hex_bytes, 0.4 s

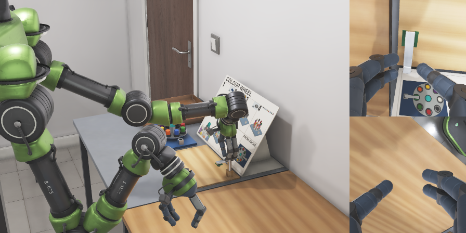R 7 760 1055, 9 100 3, -89 7 44, 40, tips 0 -29 145, 12 27 146, -12 28 147. L 177 873 1614, 2 100 -4, -36 4 93, 24, tips 0 21 145, 12 -20 147, -12 -20 147. Base. Camera 972, -1 40 92, 100 2 0

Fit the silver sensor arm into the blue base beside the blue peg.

800800800800800800AFD800800800800800800800800800800807876800800800D02800800800800800800800800800800800800
